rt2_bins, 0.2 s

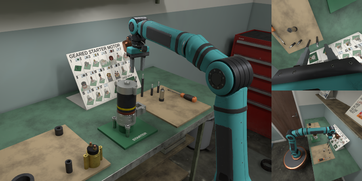R 708 -248 193, 0 1 -100, 35 94 1, 50. Base. Camera 8 739 654, 52 -73 -44, -80 -59 4

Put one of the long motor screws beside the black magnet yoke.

0 133 127 126 128 128 128 138 128 128 128
